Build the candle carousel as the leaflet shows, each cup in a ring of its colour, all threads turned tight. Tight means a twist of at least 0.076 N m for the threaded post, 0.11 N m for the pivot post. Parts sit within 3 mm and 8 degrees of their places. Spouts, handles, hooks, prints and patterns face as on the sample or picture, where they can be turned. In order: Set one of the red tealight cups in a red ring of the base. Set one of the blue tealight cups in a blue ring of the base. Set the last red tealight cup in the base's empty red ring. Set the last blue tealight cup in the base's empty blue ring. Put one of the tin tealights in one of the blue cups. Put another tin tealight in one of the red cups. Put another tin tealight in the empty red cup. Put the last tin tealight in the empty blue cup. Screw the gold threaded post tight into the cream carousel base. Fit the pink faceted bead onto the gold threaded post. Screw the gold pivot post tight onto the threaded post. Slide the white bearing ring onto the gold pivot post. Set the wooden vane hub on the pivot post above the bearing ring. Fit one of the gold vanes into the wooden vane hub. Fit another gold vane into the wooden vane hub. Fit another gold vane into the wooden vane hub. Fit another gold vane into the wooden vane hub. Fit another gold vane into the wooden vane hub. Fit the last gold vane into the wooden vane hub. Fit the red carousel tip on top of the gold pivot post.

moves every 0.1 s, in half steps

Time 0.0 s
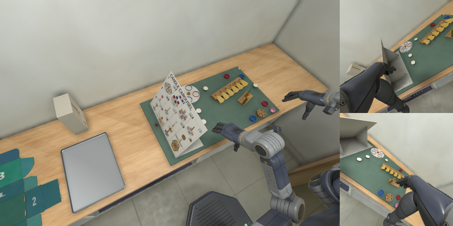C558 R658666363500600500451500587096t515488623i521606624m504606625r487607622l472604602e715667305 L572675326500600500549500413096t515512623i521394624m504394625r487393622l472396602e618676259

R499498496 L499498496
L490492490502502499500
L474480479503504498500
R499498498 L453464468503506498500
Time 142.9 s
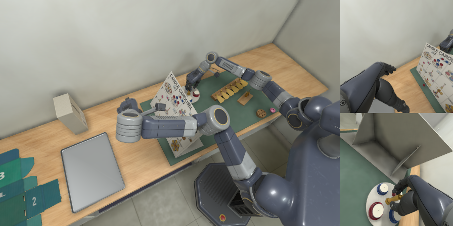C558 R545721435499600500413500450023t515529624i524565626m506568626r490540566l478540559e634674413 L474648337514597518546510412096t515512623i521394624m504394625r487393622l472396602e544629323

R502500503m500493498
R498500514m500492498
R494500525
R494500525m499492497
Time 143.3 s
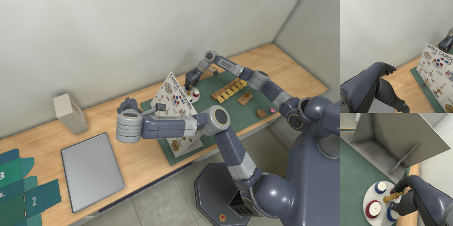C558 R544721437499600500413499450023t515529624i524566626m507567626r490540566l478540559e630673413 L474647337514597518546510412096t515512623i521394624m504394625r487393622l472396602e544629323

R495500516m499492497
R496498515
R499498516i499495499m500502501
R505498514m500505502
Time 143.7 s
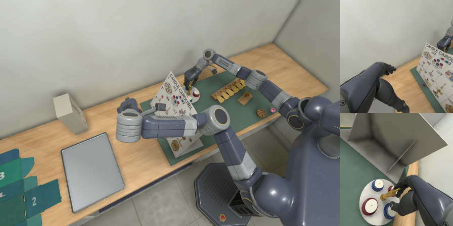C558 R542721441500600500413500450022t515529624i524570626m506561624r490540566l478540559e625671411 L474648337514597518546510412096t515512623i521394624m504394625r487393622l472396602e544629323

R509498508i499493498
R504498485i499492498
R498498464i499491498m500501500
R500498467i500492498m500501500
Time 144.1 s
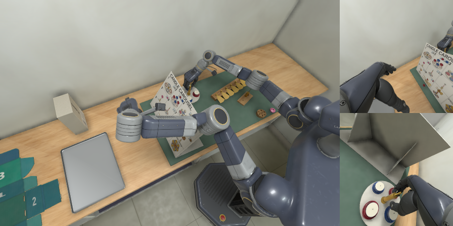C558 R542721437500600500413500451020t515529624i523563625m506565625r490540566l478540559e628672412 L474648338514597518546510412096t515512623i521394624m504394625r487393622l472396602e544629323

R502498486
Ri500502500
Ri500503501
Ri500504501
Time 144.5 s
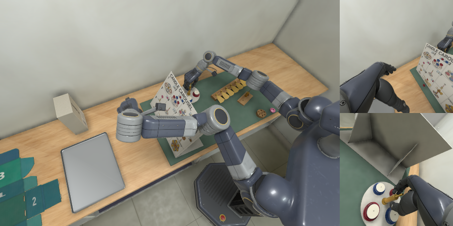C558 R542721437500600500413500451021t515529624i523564625m506565625r490540566l478540559e628673412 L474648338514597518546510412096t515512623i521394624m504394625r487393622l472396602e544629323

hold
hold
R503496498t500505500i500496500m500495500
R503496498500502500500
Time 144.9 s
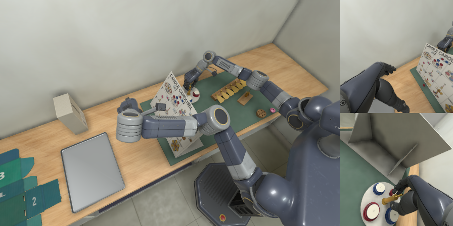C558 R542721437500600500413500451017t515531625i523563625m506563626r490540566l478540559e628673412 L474647337514597518546510412096t515512623i521394624m504394625r487393622l472396602e544629323

R500496497500510500500t500505500i500496500m500495500
R500498497500522500500t500504500i500496500m500496500
R503498498502548499500t500504499i500499500m500499499e550510513
R503498498500574500500t501509497i500498499m500497498r500500498l501500499
